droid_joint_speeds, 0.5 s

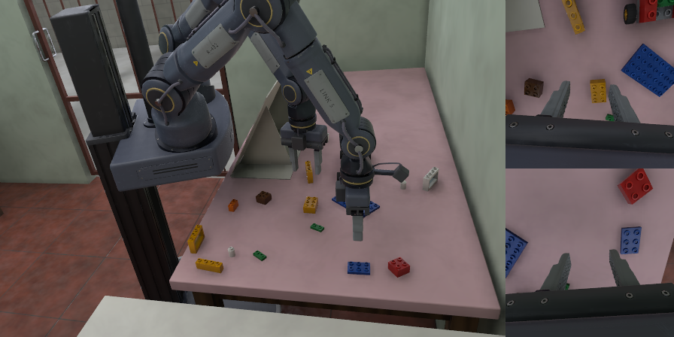R joints 27 47 -9 96 -22 28 3, 423 -423 802, 0 0 -100, -29 -96 0, 53. L joints -59 76 -13 80 0 41 110, 357 -195 838, 0 1 -100, 84 -54 -1, 53. Torso joints 574. Base. Camera 198 -1153 1417, 2 87 -50, 99 -10 -14

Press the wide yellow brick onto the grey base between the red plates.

[0.39, 0.06, 0.14, -0.21, -0.03, 0.05, -0.29, 0.51, -0.07, 0.37, -0.04, -0.40, 0.14, 0.06, 0.35, 0.51, -0.002, 0.000, 0.000, 0.000]
